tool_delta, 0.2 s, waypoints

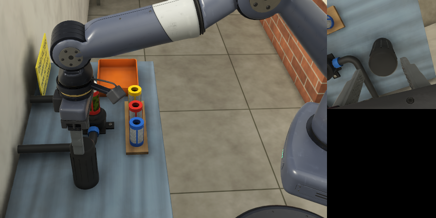R -147 608 611, -1 100 0, 0 0 -100, 66. Camera 1569, 3 65 76, 100 -4 0

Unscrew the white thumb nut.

R499474484500500550500
